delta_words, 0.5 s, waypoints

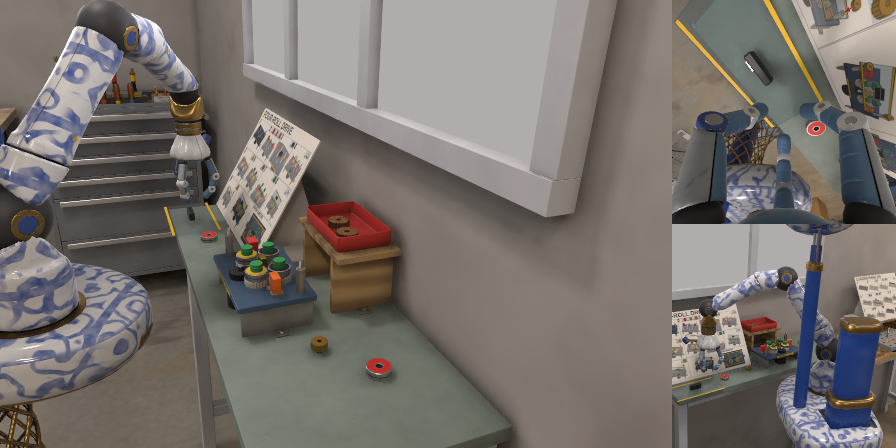R -341 413 1222, 0 100 0, 75 0 -66, 42, tips 0 -29 146, 25 15 146, -25 14 146. Base. Camera 502, 1 37 93, 100 -2 0

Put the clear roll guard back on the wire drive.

R left 32 down 31 away 59 tipaway 1 cw 26 close 1t500500500i500500500m500500500 B500500500
